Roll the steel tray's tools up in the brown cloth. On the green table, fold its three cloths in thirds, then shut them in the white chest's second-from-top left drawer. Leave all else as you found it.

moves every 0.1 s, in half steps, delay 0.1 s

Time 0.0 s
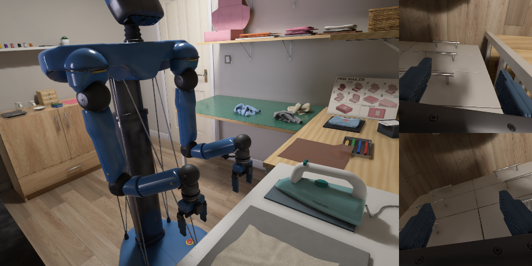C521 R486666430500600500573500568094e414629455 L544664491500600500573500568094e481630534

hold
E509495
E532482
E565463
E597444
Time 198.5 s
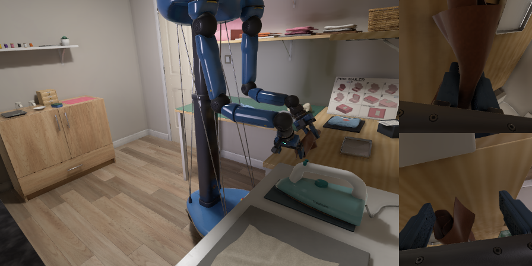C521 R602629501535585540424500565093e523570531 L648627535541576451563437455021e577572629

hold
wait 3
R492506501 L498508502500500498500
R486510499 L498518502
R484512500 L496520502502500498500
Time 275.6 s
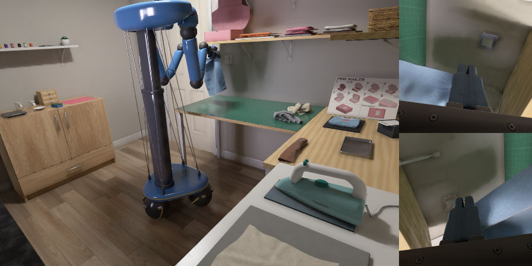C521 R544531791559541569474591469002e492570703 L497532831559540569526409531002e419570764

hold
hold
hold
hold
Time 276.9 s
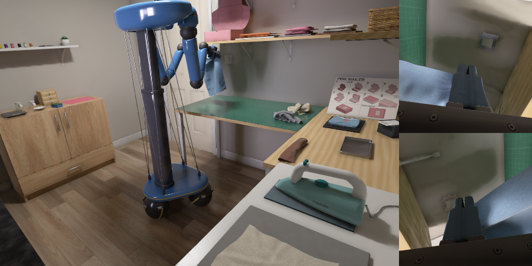C521 R544531791559541569474591469002e492570703 L497532831559540569526409531002e419570764

hold
hold
R483530480491500508500 L483528480489500509500
R466558461480500517500 L466558461480500517500
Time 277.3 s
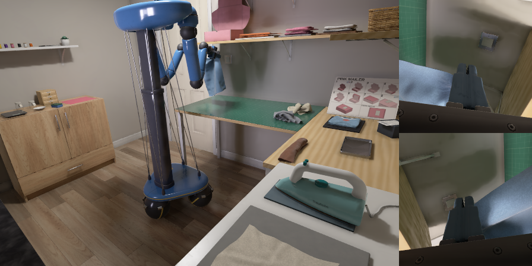C521 R543534789558544568472590466002e491570702 L496534830558544568529410534002e419570764

R460566453477500520500 L460568453477500520500
R460566453477500520500 L460566453477500520500
R461566455477500520500 L462566453477500520500
R463564458477500520500 L465564456476500521500
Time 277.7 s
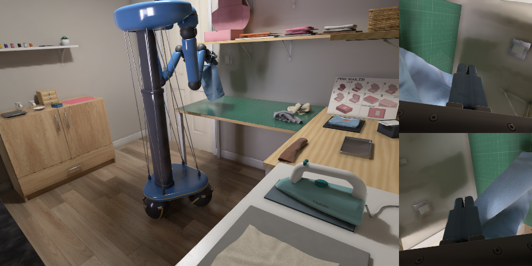C521 R535547780552561560461579453002e488571696 L488547820552561560540421546002e413572760

R469560461479500518500 L467560462479500518500
R473556465480500517500 L471556467480500517500
R473554468482500516500 L473552468481500514500
R474550470482500516500 L474550470481500514500
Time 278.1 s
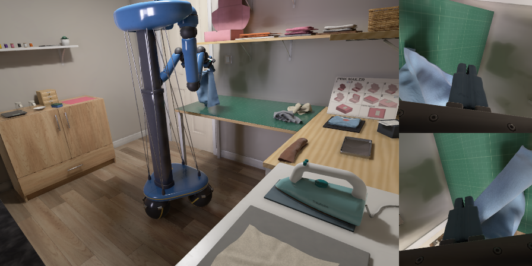C521 R528560772542576550451565442002e486572690 L481560812542576550549435558002e407572756

R474550470482500516500 L474550470482500516500
R475550471482500516500 L475550471483500514500
R478550474482500516500 L478550474483500514500
R484548482485500513500 L484548482483500514500
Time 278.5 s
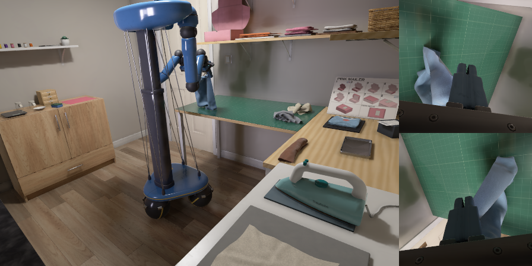C521 R523571765533586539444551434002e484572685 L475571806534586539556449565002e402572754

R499546498491500508500 L499546498
R512544514498500501500 L513544515
R522542526 L522542526502500499500
R526540530503500497500 L526542530503500497500
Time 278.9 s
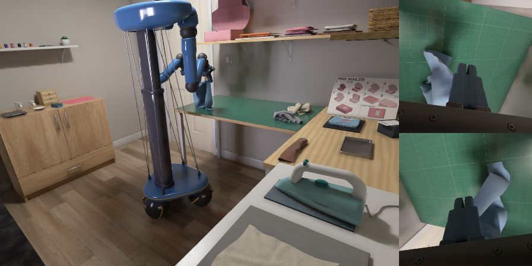C521 R524583767529589534442545432002e484572683 L477583807529589534558455568002e401572753

R529540533 L527542532503500497500
R527540532503500497500 L527540532503500497500
R527540532503500497500 L527540532503500497500
R527542532503500497500 L527540532503500497500
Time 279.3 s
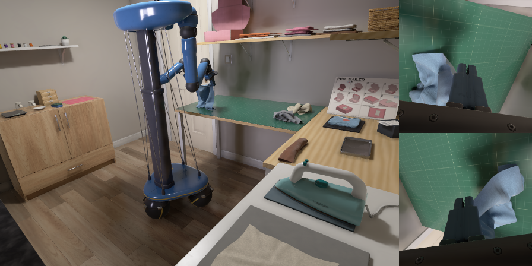C521 R530592774531588536443547433002e485572685 L483592814531588536557453567002e403572754

R527540532503500497500 L527540532503500497500
R526540530503500497500 L525540532503500497500
R526542530503500497500 L525540532503500497500
R527540532503500497500 L527542532503500497500
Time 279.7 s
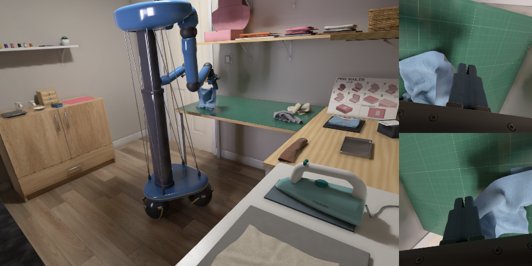C521 R536602781532587538444549434002e486572689 L489602822532587538556450566002e406572756

R527540532503500497500 L527542532503500497500
R526542530503500497500 L527540532503500497500
R527538532503500497500 L527538532503500497500
R529536533503500497500 L529536533503500497500
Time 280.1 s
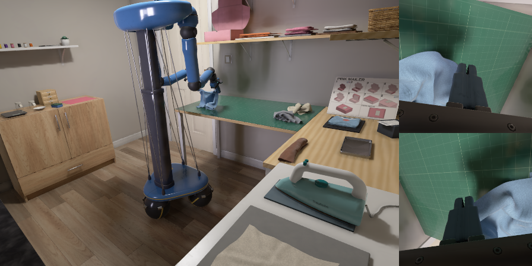C521 R542611788534586539445552435002e489572694 L495611829534585540555448565002e411572760

R533532538506500495500 L531534536506500495500
R535530541509500492500 L535528541509500492500
R537526542509500492500 L537524542509500492500
R537524542509500492500 L537524542509500492500
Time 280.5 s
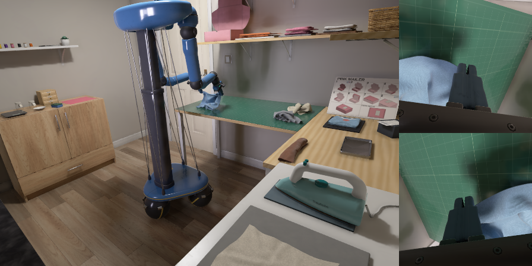C521 R549617796537582543447557437002e491571698 L502617837537582543553443563002e415571763

R535522544509500492500 L538524544509500492500
R536522545509500492500 L538522544509500492500
R538522544510500494500 L537522542509500492500
R538522544510500494500 L537524542509500492500
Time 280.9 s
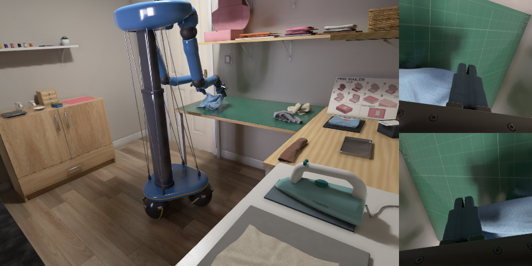C521 R557622806542577548450564441002e495569706 L510623846542577549550436559002e422569769

R538522544509500492500 L538522544509500492500
R538520544509500492500 L538518544509500492500
R538514544508500493500 L536514545508500493500
R538508544506500495500 L538510547506500495500
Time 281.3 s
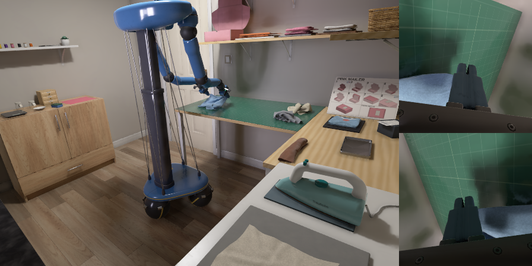C521 R566627816546571554454570446002e501565715 L519628856546571554546429554002e430565776

R539506545506500495500 L539506545506500495500
R537506542506500495500 L537504542505500496500
R522502526 L522502526503500497500
R507500508
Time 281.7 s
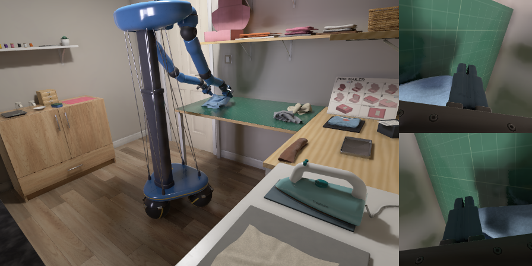C521 R574629825548567557457574449002e509557728 L527629866548567556543426551002e441557786

hold
hold
L499498498
hold
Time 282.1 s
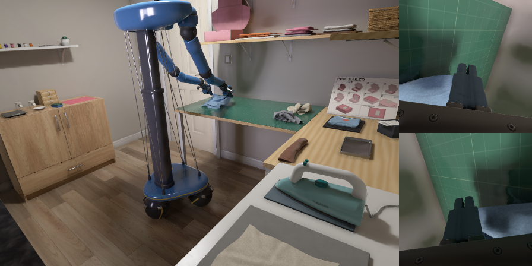C521 R574629825548567557457574449002e510555730 L527629866548567557543426551002e443556787

hold
hold
R500498500
R499496498e496512495 L499496498e496512495
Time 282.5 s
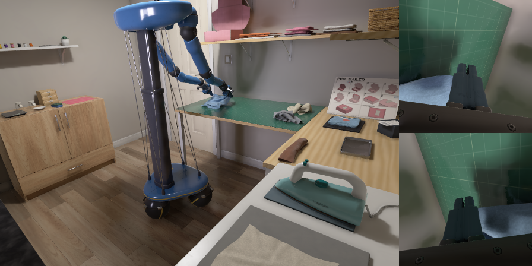C521 R575629826548567556457574449002e510555730 L527629866548567556543426551002e443556787

Re494524490 Le492524494
Re492530488 Le491530492
R500498500e492534488 Le491534492
Re492538488 Le489538491
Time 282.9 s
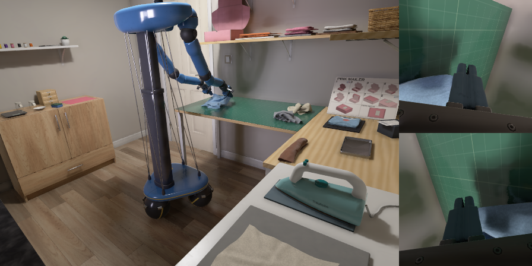C521 R574629825548567556457574449002e509561727 L527629866548567556543426551002e441562785

Re492542488 Le489542491
Re494546490 Le491546492
Re494548490 Le491548492
Re495548491 Le492548494
